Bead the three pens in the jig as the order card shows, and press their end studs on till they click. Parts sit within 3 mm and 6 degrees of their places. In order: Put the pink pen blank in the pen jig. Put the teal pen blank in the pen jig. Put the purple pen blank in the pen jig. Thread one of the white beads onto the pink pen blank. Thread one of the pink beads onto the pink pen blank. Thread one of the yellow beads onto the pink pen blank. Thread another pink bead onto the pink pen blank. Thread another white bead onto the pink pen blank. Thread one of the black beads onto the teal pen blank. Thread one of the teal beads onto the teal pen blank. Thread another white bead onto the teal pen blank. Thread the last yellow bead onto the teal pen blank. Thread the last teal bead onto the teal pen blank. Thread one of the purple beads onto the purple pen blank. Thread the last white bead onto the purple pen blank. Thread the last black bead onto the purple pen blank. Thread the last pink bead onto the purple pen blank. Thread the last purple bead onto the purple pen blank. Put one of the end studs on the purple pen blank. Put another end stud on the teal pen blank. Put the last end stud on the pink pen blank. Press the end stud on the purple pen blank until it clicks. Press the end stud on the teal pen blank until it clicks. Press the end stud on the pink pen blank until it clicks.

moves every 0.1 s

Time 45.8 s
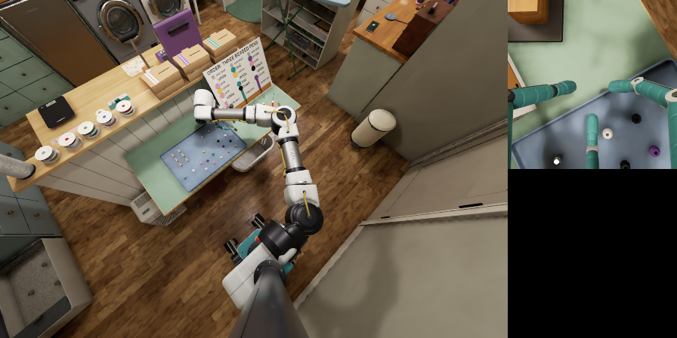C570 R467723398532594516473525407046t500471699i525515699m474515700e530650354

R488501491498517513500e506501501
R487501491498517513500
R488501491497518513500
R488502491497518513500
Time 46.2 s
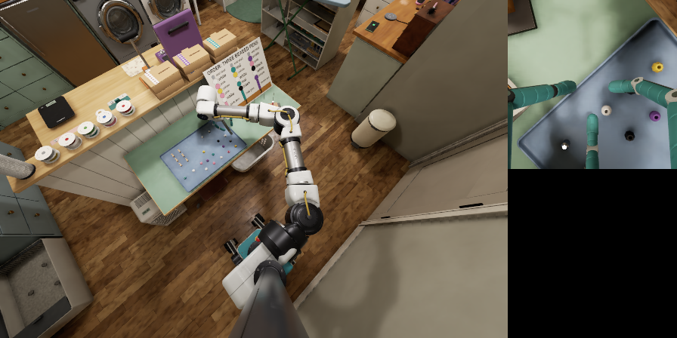C570 R461724395519598507449516415046t500471699i525515699m474515700e533650354

R488502491497518513500
R489502490498517513500
R491502491498516512500
R493501492498512509500
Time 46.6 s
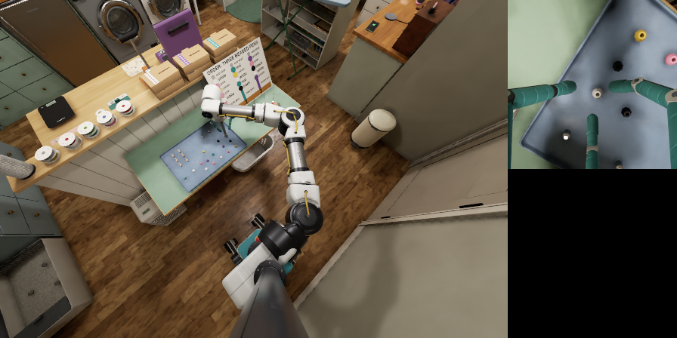C570 R457726391506600502433505426046t500471699i525515699m474515700e538652355

R494500495498508506500
R496500496499504503500
hold
hold
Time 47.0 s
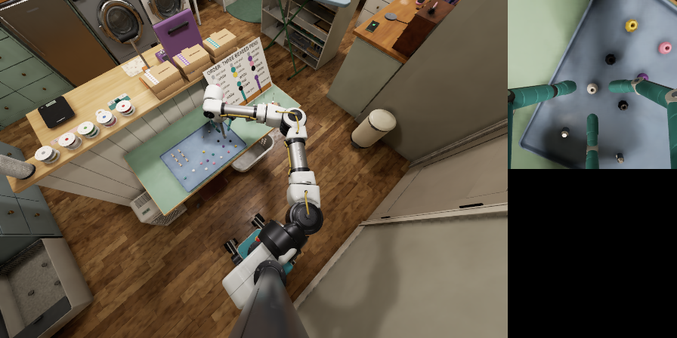C570 R455726390500600500427500431046t500471699i525515699m474515700e540653355

hold
R500505499t500502500i498499500m503498500
R500512499t500508500i493496500m507495500
R500517499t500511500i490494500m510494500
R500516499t500503499i496497499m504497499
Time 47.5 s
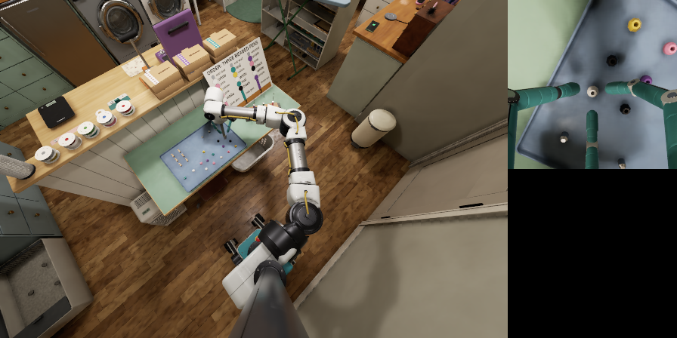C570 R455730390500600500427500431032t500478699i519512699m481511700e540655355

R500513498t500505498i493496498m508496497
R500509498t500502500i498499500m502499500
Rt500503500i497498500m504498500
Rt500503500i496498499m504498499
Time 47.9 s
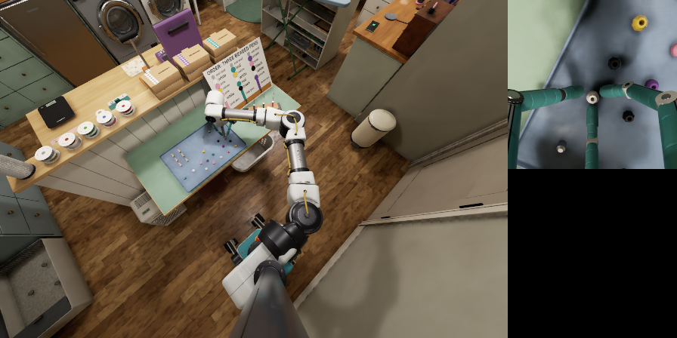C570 R455734390500600500427500431022t500482699i515509699m486508699e540657355

Rt500498501i501501501m499501501
Rt500502500i497498500m503498500
Rt500499501i502501502m497502502
Rt500502501i499499501m501499501
Rt500503501i497498501m503498501
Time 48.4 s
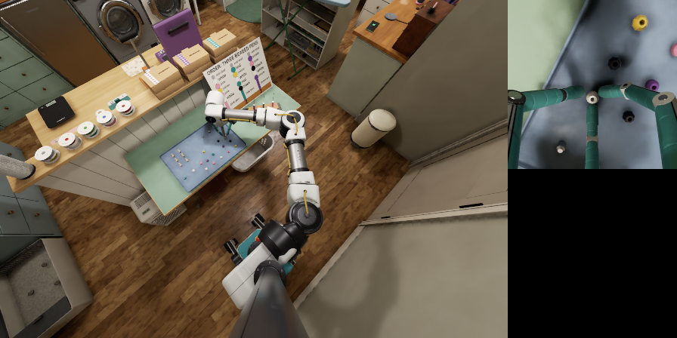C570 R455734390500600500427500431019t500483699i513508699m487507699e540657355

Rt500505500
Rt500506500i495497500m505497500
Rt500502500i499499500m502499500
Rt500504498i493496497m507496497
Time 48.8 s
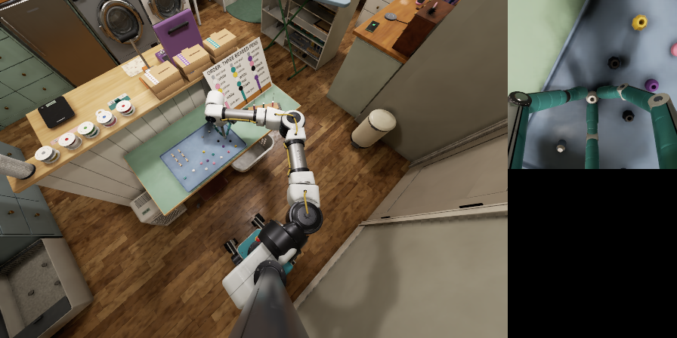C570 R455734390500600500427500431013t500487700i511506700m489506701e540657355

Rt500505497i491495496m509495496
hold
Ri493496497
R500498499
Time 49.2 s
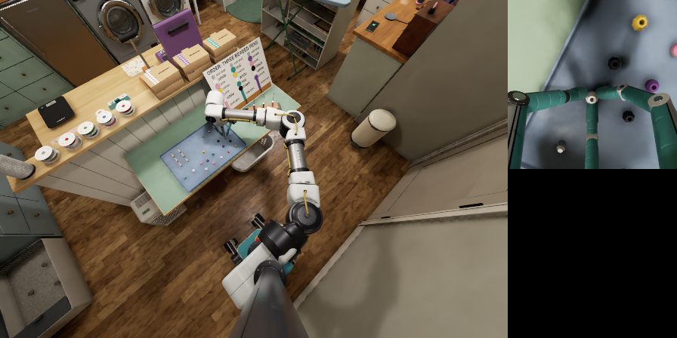C570 R455734390500600500427500431011t500487699i510506700m490506700e540657355

R501495499
R501487499
R503478501
R511468506
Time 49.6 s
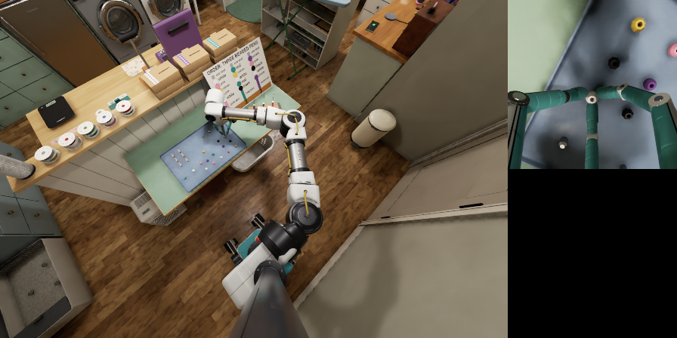C570 R455731390500600500427500431011t500487699i510506700m490506700e540656355

R521462512
R530459519
R536459523
R540459525500500500500
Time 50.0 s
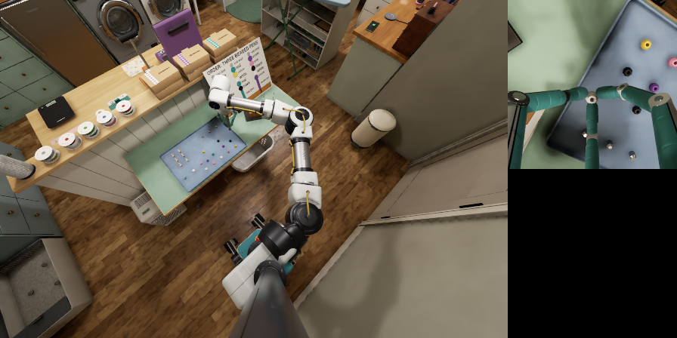C570 R463719396500600500427500431011t500487699i510506700m490506700e547651355

R541459525
R540458526
R540458526e512483497
R540459526
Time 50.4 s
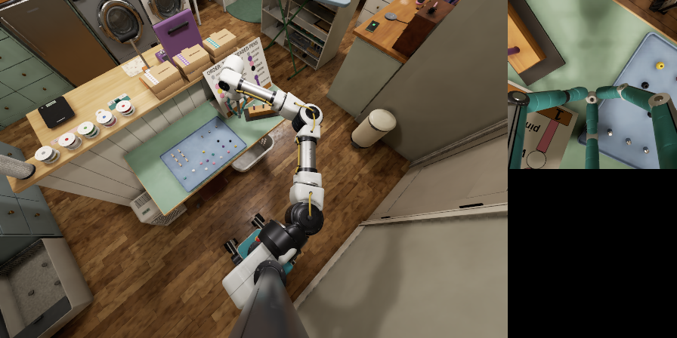C570 R479702408500600500427500431011t500487699i510506700m490506700e553646354

R541460526
R543466527
R544472528
R546481529
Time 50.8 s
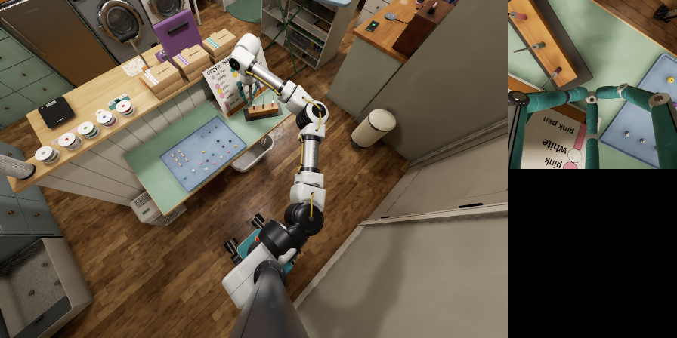C570 R494690418500600500427499431011t500487699i510506700m490506700e556641353

R547488530i492497497m508496497
R547495530e499495499
R547498530
R546499529
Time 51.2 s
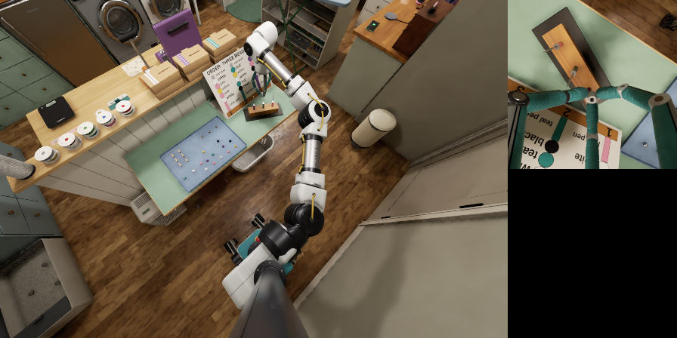C570 R512687430500600499427499431011t500487699i510506699m490506700e557639352

R543498527
R535499521
R525498514
R514498506
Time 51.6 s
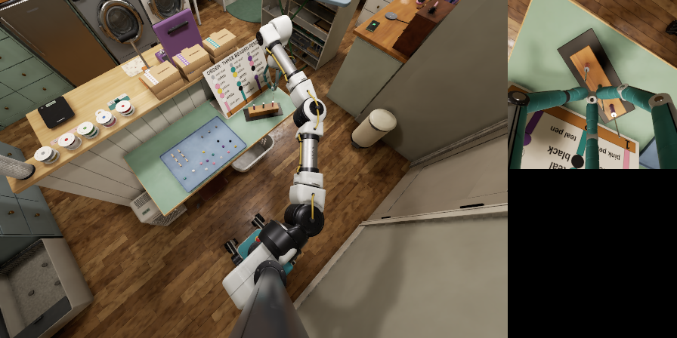C570 R525687439499600499427499431011t500487699i510506699m490506700e551637353

R505498501
hold
hold
hold
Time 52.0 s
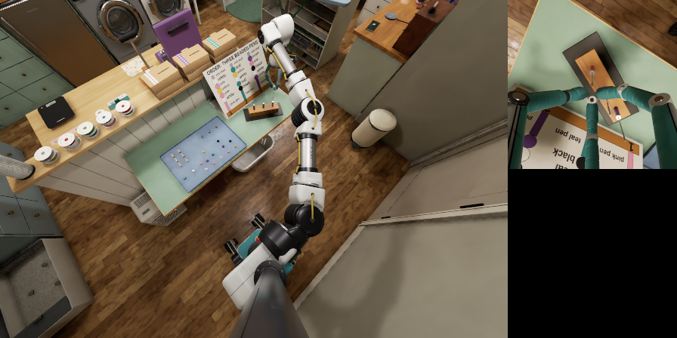C570 R527687441500600500427500431011t500487699i510506699m490506700e550637353

R500507496
R501515496
R501520496
R501520497
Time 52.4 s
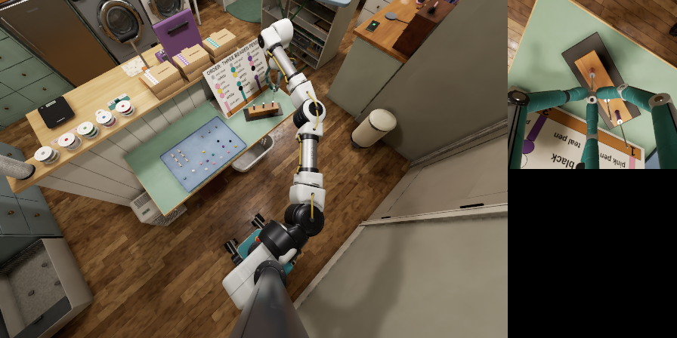C570 R527692441500600500427500431011t500487699i510506699m490506700e553639353

R500517497t500504499i492495497m509497497
R501516496
R500519496e503508500
R500525496e504510500
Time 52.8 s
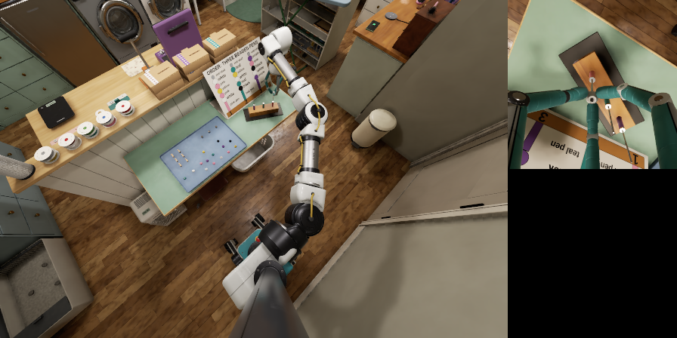C570 R527698440500600500427500431011t500487699i510505699m490506700e556643353

R501530497
R501531497
R501528497
R501521497i491497497m508496497
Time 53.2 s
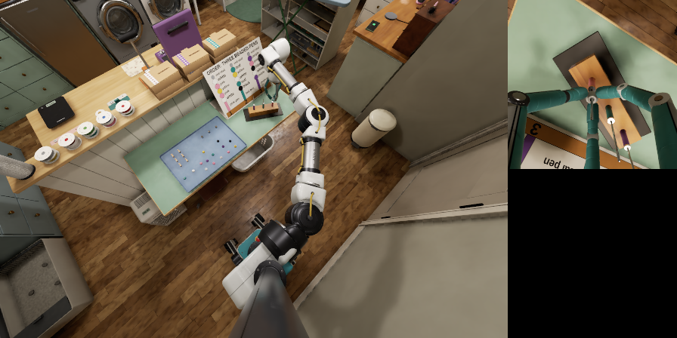C570 R527711440500600500427500431011t500487699i511505699m490506700e559648353

R500512497
hold
hold
R500499498
